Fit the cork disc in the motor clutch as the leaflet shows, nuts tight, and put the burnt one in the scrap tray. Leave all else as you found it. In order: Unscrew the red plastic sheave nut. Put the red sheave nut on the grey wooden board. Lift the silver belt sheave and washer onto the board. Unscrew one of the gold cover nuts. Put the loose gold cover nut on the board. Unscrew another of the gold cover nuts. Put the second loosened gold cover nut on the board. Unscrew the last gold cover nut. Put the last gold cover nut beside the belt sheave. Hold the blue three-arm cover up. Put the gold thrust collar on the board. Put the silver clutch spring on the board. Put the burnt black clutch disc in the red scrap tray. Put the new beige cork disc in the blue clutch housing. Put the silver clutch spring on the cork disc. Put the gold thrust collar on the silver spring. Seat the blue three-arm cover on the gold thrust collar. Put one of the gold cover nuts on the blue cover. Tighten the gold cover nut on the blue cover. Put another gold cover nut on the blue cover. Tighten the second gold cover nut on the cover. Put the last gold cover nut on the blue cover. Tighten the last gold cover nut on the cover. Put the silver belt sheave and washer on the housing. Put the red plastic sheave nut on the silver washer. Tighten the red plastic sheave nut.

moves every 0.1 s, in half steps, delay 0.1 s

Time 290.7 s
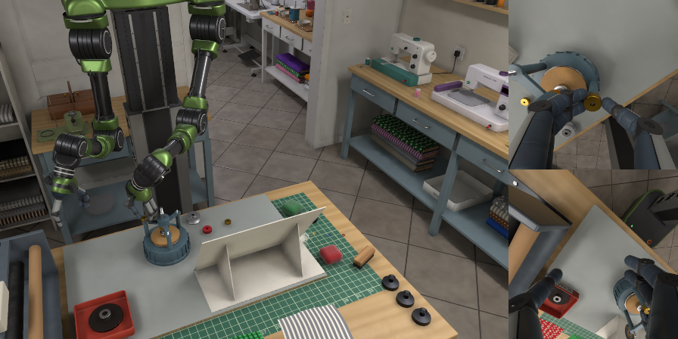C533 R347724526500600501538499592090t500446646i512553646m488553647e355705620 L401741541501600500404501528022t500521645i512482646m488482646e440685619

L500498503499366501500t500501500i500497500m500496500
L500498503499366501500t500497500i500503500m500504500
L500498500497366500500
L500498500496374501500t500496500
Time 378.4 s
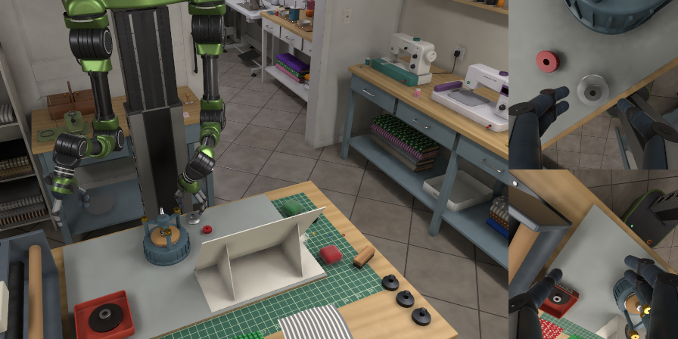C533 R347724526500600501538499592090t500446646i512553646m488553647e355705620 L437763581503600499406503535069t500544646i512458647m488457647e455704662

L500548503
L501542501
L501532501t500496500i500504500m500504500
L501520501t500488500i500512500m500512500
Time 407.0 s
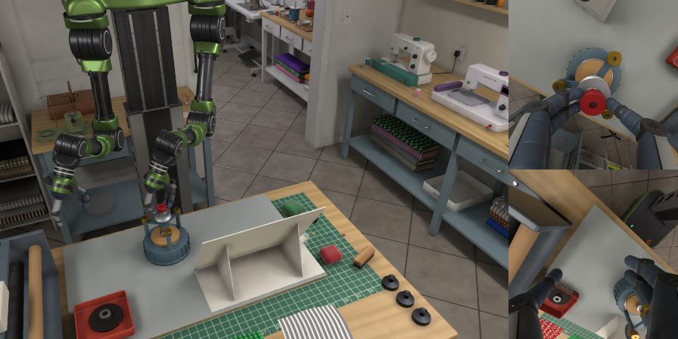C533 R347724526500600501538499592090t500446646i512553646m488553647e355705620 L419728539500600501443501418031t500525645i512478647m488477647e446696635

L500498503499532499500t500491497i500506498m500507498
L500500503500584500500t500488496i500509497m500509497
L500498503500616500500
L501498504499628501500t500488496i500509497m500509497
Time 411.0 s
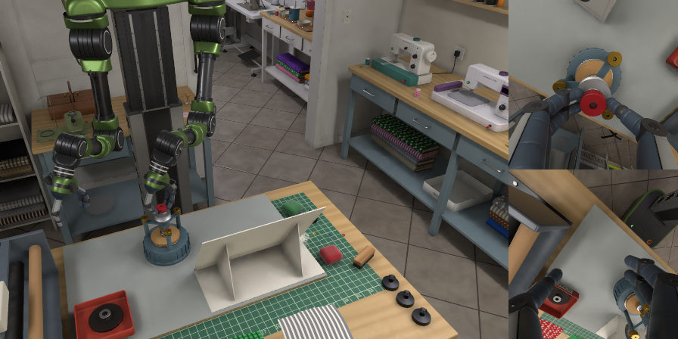C533 R347724526500600501538499592090t500446646i512553646m488553647e355705620 L419728539500600501443501418031t500526645i512478646m488477646e446696635

Lt500494498i500505498m500507498
L501498501499498499500t500490496i500509497m500510497
Lt500489496i500510496m500511496
L500498503500508500500t500489497i500511497m500512497
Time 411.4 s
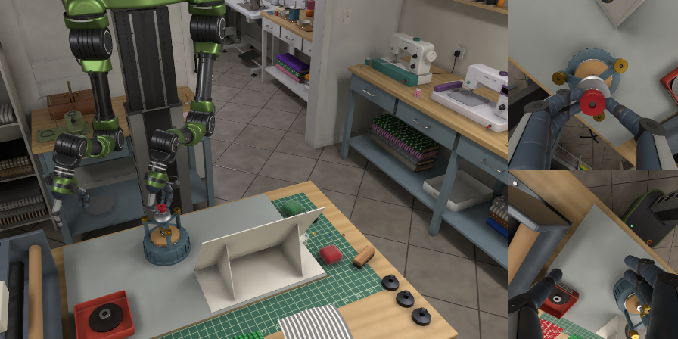C533 R347724526500600501538499592090t500446646i512553646m488553647e355705620 L419728539500600500459500409028t500523645i512479646m488478647e445696636

L501498504500544500500
L501498504500586500500m500511497
L500498503500616500500
L500498503500626500500
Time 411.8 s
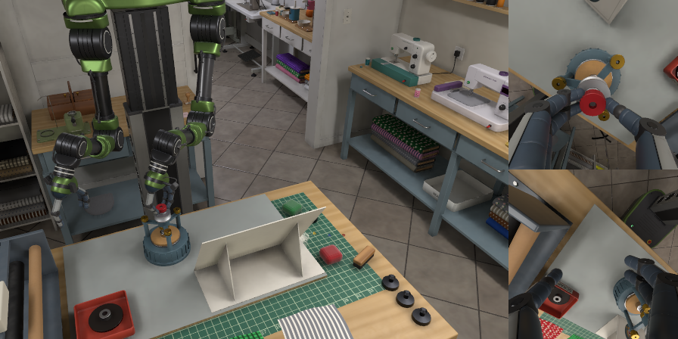C533 R347724526500600501538499592090t500446646i512553646m488553647e355705620 L419728539501600500439501421027t500524645i512480646m488479646e446696635

L500498503500630503500
L501498504500630503500
L500498506501630501500
L500496506501622501500t500491498i500507498m500507498
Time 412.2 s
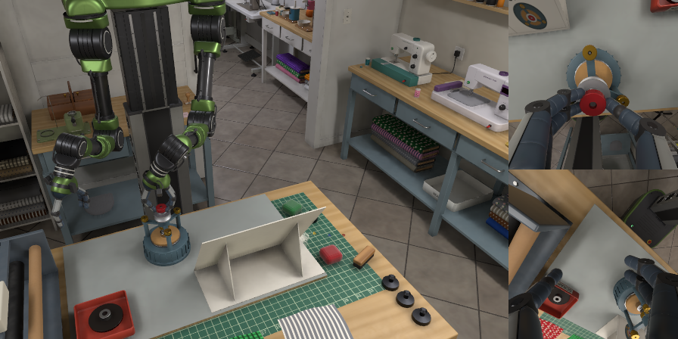C533 R347724526500600501538499592090t500446646i512553646m488553647e355705620 L418728539501600500401501488027t500523645i512480646m488479646e448691625

L500496506501582501500t500497499i500502499m500503499
L501498504501530501500t500501500i500499500m500499500
L501498504500466500500t500502500i500498500m500498500
L501498504500414500500t500504500i500497500m500497500
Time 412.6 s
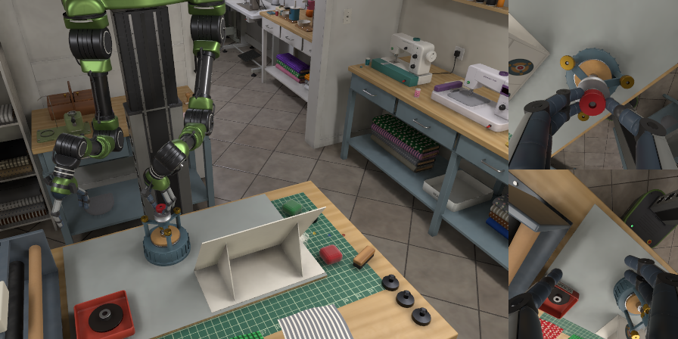C533 R347724526500600501538499592090t500446646i512553646m488553647e355705620 L418728539500600500409500542029t500524645i512478646m488478647e447685617

L503498503500384500500t500504500i500496500m500496500
L501498501499374501500t500504500i500494500m500495500
L500498500499372501500t500502500
L500498500497374500500t500496500i500505500m500505500
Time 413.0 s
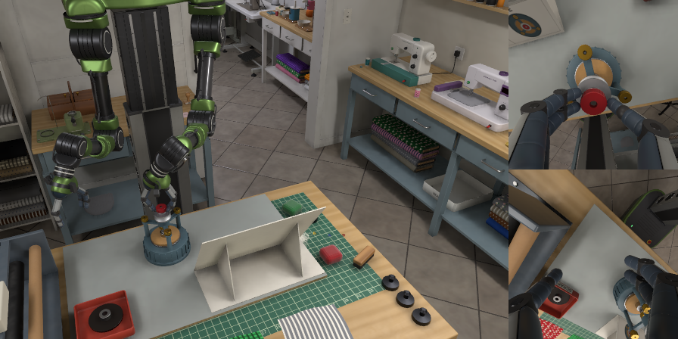C533 R347724526500600501538499592090t500446646i512553646m488553647e355705620 L419728540501600501402501482038t500529645i512474647m488474647e448691626

L500498500497374500500i500505500m500505500
L501498501497380500500i500505500m500505500
L500498503497416500500t500496500i500505500m500504500
L501498501497466500500t500498499i500502499m500502499
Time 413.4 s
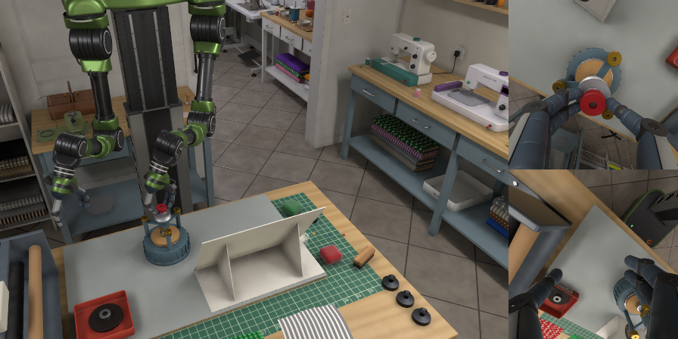C533 R347724526500600501538499592090t500446646i512553646m488553647e355705620 L419728539500600501443501418032t500526645i512477647m488477647e446696635

L500498503499532499500t500493498i500505498m500506498
L500500503500584500500t500489496i500508497m500510497
L500498503500616500500t500488496i500509497
L500498503499628501500
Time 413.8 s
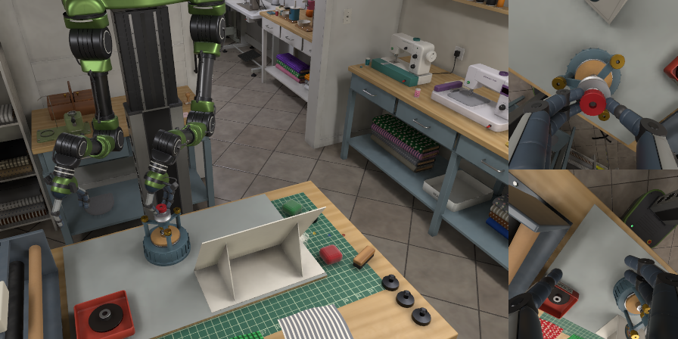C533 R347724526500600501538499592090t500446646i512553646m488553647e355705620 L418728539501600501439501421028t500524645i512479646m488479646e446696635

L501496504499630501500m500509497
L501496504500630503500t500489497
L501496504501630501500
L501496504501622501500t500492498i500507498m500507498
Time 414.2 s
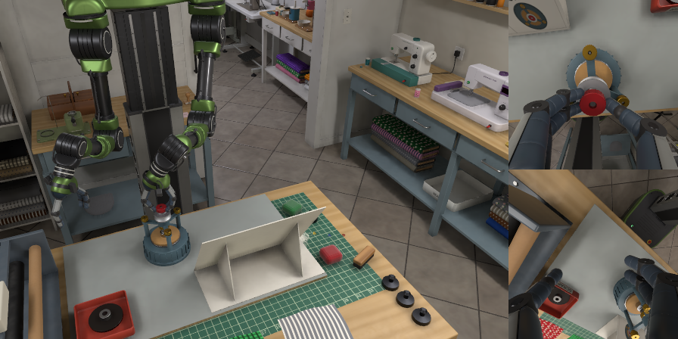C533 R347724526500600501538499592090t500446646i512553646m488553647e355705620 L418728539501600499401501488027t500523644i512479646m488479646e448691626

L501496504501582501500t500497499i500502499m500502499
L501496504501532501500t500501500i500499500m500499500
L500498503501466501500t500502500i500498500m500498500
L500498503500414500500t500503500i500497500m500497500
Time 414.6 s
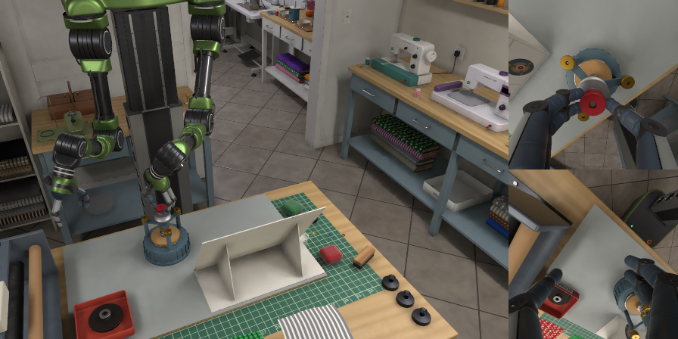C533 R347724526500600501538499592090t500446646i512553646m488553647e355705620 L418728539500600500409500542030t500525645i512478646m488478646e447685618

L501498504500384500500t500503500i500497500m500497500
L501498504500374500500i500496500m500496500
L501498501499374501500
L500498500497374500500t500497501i500503501m500504501
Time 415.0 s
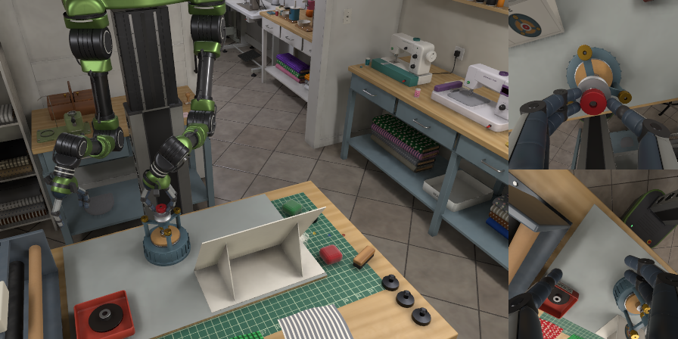C533 R347724526500600501538499592090t500446646i512553646m488553647e355705620 L419728540501600501402501482036t500528645i512475646m488474646e448691626

L500498500497374500500
L501498501497380500500t500496500m500505500
L500498503497416500500t500495500i500505500m500504500
L500498503497466500500t500497499i500502499m500503499
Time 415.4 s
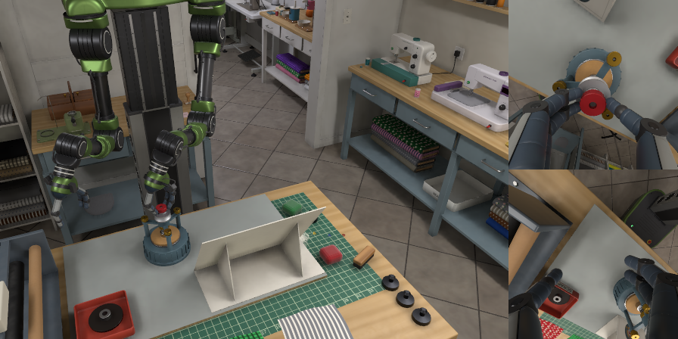C533 R347724526500600501538499592090t500446646i512553646m488553647e355705620 L419728539500600501443501418032t500526645i512477647m488477647e446696635

L500500503499532499500t500493498i500505498m500508498
L500500503500584500500t500489496i500509497m500512496
L500498503500616500500t500488496
L500498503500626503500t500487496i500509497
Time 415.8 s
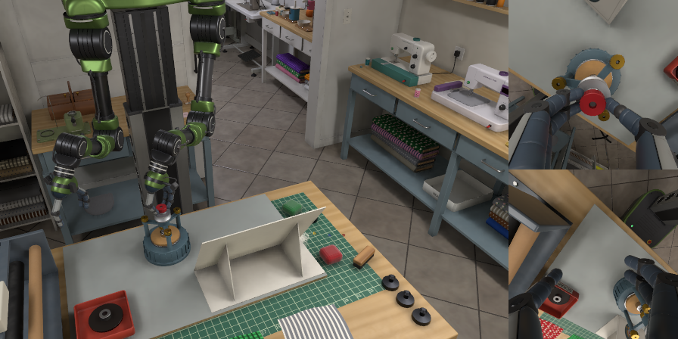C533 R347724526500600501538499592090t500446646i512553646m488553647e355705620 L419728539501600501439501421028t500524645i512479646m488478647e446696635

L501498504500630503500
L501496504500630503500
L500496506501630501500m500511497
L500496506501622501500t500491497i500507498m500508497
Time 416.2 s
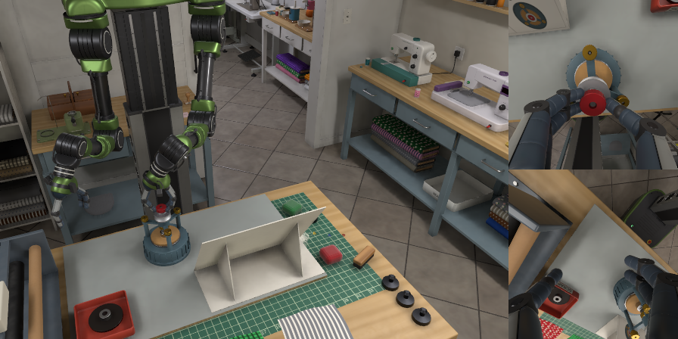C533 R347724526500600501538499592090t500446646i512553646m488553647e355705620 L418728539501600500401501488028t500524645i512479646m488479647e448691626

L501496504501582501500t500497499i500502499m500503499
L501496504501532501500t500501500i500499500m500499500
L501498504500466500500t500502500i500498500m500498500
L501498504500414500500t500503500i500497500m500497500
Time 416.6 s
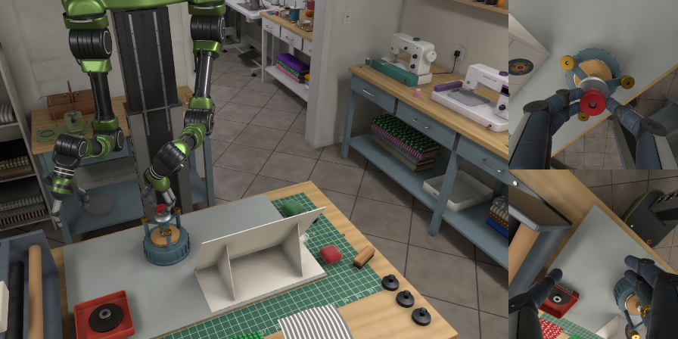C533 R347724526500600501538499592090t500446646i512553646m488553647e355705620 L418728539500600500409500542030t500525645i512478646m488478647e447685617

L501498504500384500500t500504500i500496500m500496500
L501498501499374501500t500503500i500496500m500495500
L500498500499374501500i500497500
L500498500497374500500t500496501i500504501m500505500
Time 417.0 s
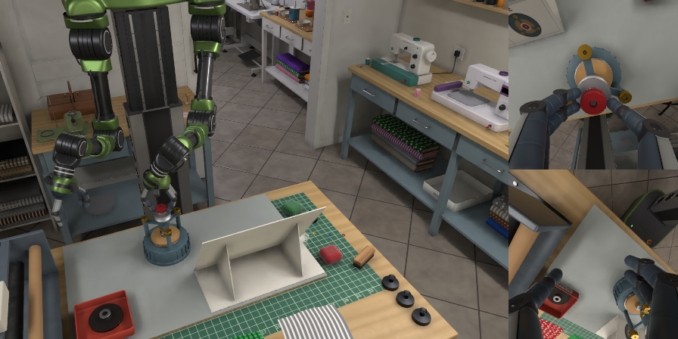C533 R347724526500600501538499592090t500446646i512553646m488553647e355705620 L419728540501600501402501482038t500529645i512474646m488473647e448691626

L500498500497374500500m500505500
L501498501497380500500t500496500i500505500m500505500
L500498503497416500500t500494500i500505500m500505500
L500498503497458500500t500495499i500503499m500503499
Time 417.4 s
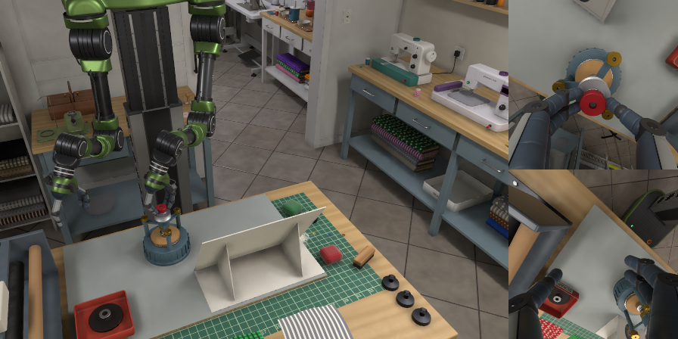C533 R347724526500600501538499592090t500446646i512553646m488553647e355705620 L419728539500600501443501418032t500525646i512477647m488477647e446696635

Lt500491497i500507498m500507498
Lt500487495i500511496m500511496
hold
L500498503500508500500t500485495i500513496m500513496
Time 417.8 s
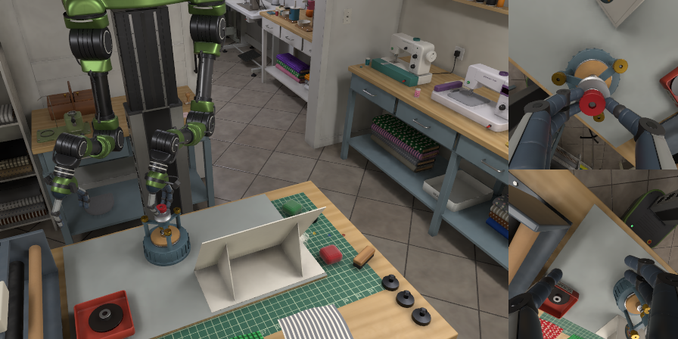C533 R347724526500600501538499592090t500446646i512553646m488553647e355705620 L419728539500600500459500409028t500523645i512479647m488478647e446696636

L500498503500544500500t500484494i500513496m500514496
L500498506500586500500t500483494i500514496
L500498506500616500500
L500498506500626500500
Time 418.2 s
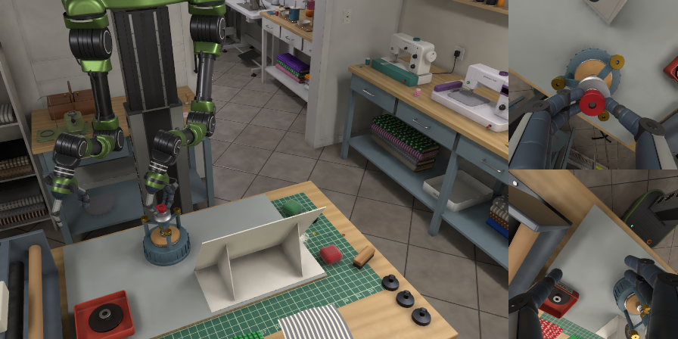C533 R347724526500600501538499592090t500446646i512553646m488553647e355705620 L419728539501600500439501421027t500523645i512479646m488479646e446696635

L500498506501630501500
L501498504500630503500
L501498504500630503500
L503496503501622501500t500487496i500511497m500509497
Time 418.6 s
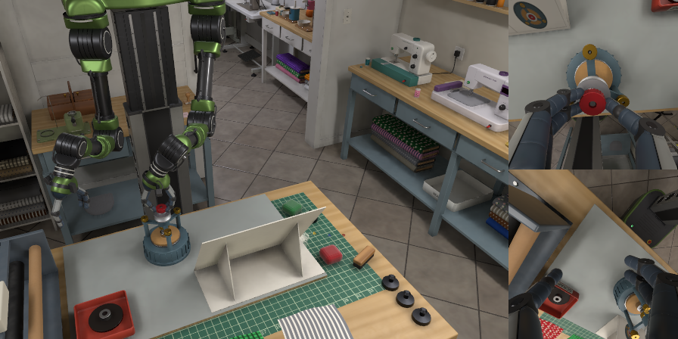C533 R347724526500600501538499592090t500446646i512553646m488553647e355705620 L418728540501600500401501488026t500523645i512479647m488480646e448691626

L501496501501584501500t500496499i500504499m500502499
L500496497501534501500t500501500i500501500m500497501
L499498496500468500500t500503500i500500499m500495501
L499498496500416500500t500503500i500499499m500495500
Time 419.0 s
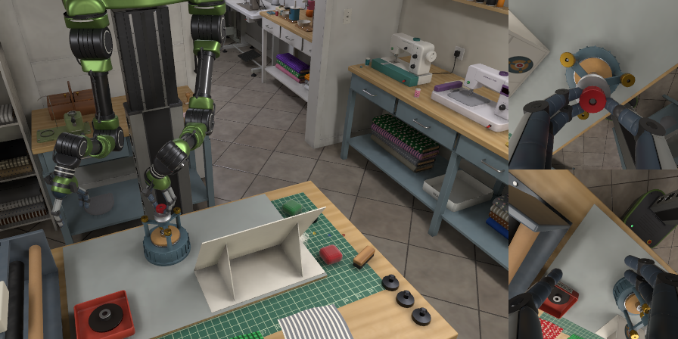C533 R348724526500600501538499592090t500446646i512553646m488553647e355705620 L419728540500600500409500541028t500523645i512476647m488481646e447685618

L500498500500384500500t500504500i500497500m500495500
L500498503499374501500t500501500i500504500m500499500
L501498504499372501500t500494499i500506499m500506499
L503498503497380500500t500486496i500511497m500511497
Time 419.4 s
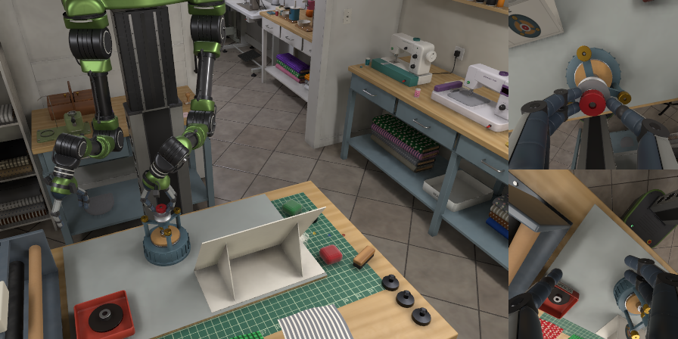C533 R347724526500600501538499592090t500446646i512553646m488553647e355705620 L418728539501600501402501482035t500528645i512476647m488475646e448691626

L500498500497418500500t500496500i500500499m500504500
L500498500497464500500t500497499i500504499
L500498503499522501500t500490497i500509498m500508498
L500500506500566500500t500484494i500514496m500514495
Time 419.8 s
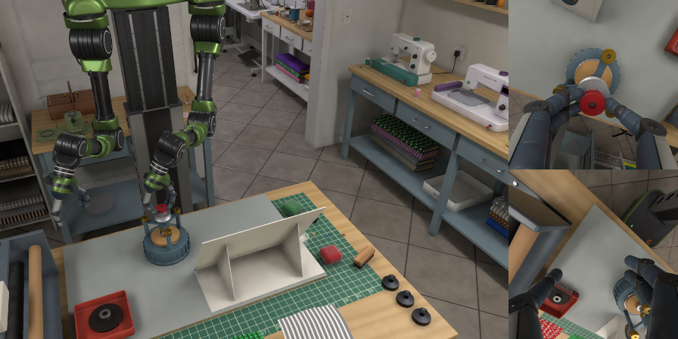C533 R347724526500600501538499592090t500446646i512553646m488553647e355705620 L419728539500600500425500433030t500524645i512479646m488477647e447695633

L500500506500590500500t500485495
L501498504500600500500t500485495i500514495m500512496
L501498501499602501500i500515495m500510497
L501496499499598501500i500517495m500508498
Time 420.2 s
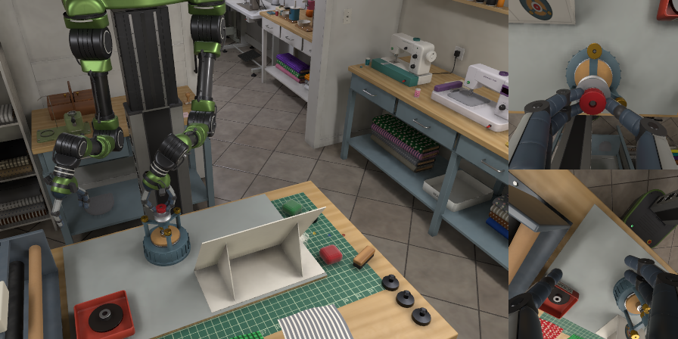C533 R347724526500600501538499592090t500446646i512553646m488553647e355705620 L418728540501600501403501474026t500523644i512478646m488482645e448692628

L502496496499568501500i500518494m500505498
L500496492499536501500i500520493m500503499
Lt500486496i500522493
hold
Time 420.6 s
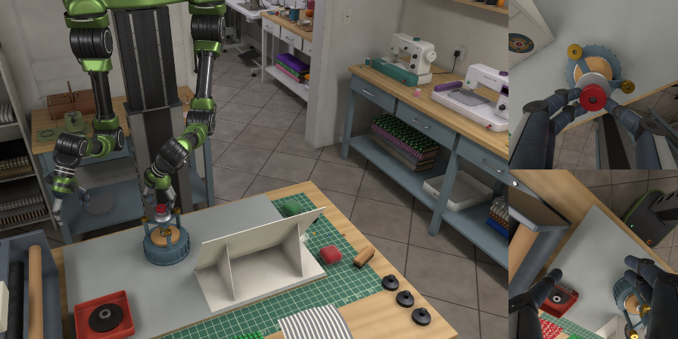C533 R348723526500600501538499592090t500446646i512553646m488553647e355705620 L419729541500600500402500518023t500522644i512476647m488487644e447688622

hold
L499496490499500501500t500489496i500517495
L499496490499496501500t500497499i500506499m500501500
Lt500501500i500499500m500499500
L499494490499496499500t500502500i500498500m500498500
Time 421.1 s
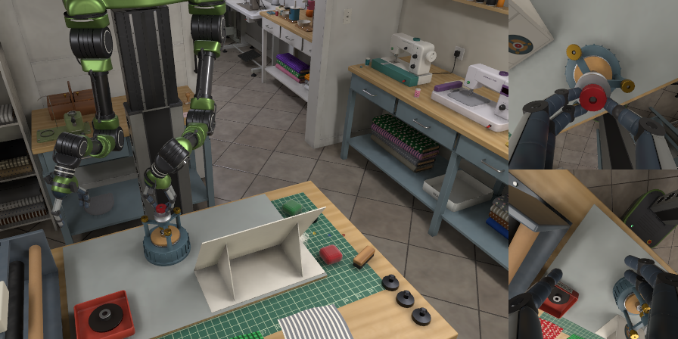C533 R348723526500600501538499592090t500446646i512553646m488553647e355705620 L419728541500600501402500518024t500522644i512476647m488486645e448688622

L499478490499496499500t500503500i500497500m500496500
L500462492t500499500i500501500m500499500
L507456505500494500500t500503500i500496500m500497499
L518458519500488500500t500514500i500489499m500483500
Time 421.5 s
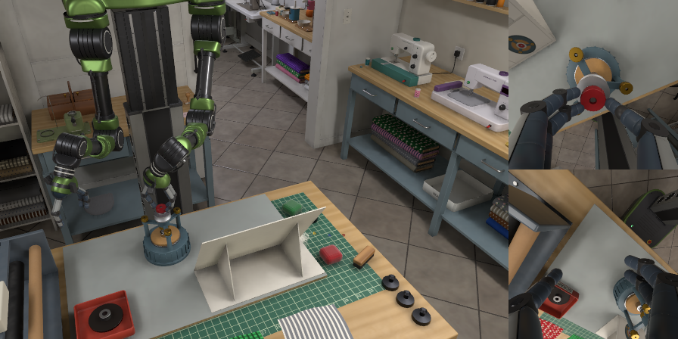C533 R347724526500600501538499592090t500446646i512553646m488553647e355705620 L418726540500600501401500515031t500525645i512473647m488480646e447688621

L538466541499476499500t500523501i500480499m500473501
L554470556499466499500t500526500i500477499m500470501
L565476565500460497500t500517501i500483500
L569478567501458499500t500508500
